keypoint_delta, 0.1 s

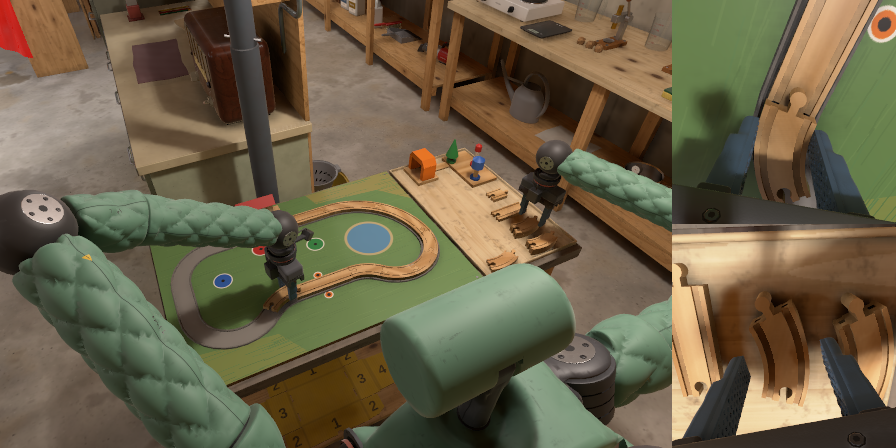R 558 907 998, 0 100 0, 59 0 -81, 56. L -140 917 747, 0 100 0, 57 -1 -82, 40. Base. Camera 965, -1 68 73, 100 2 0

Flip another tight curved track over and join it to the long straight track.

R498499499 L498500499492500512509500487 B500500500
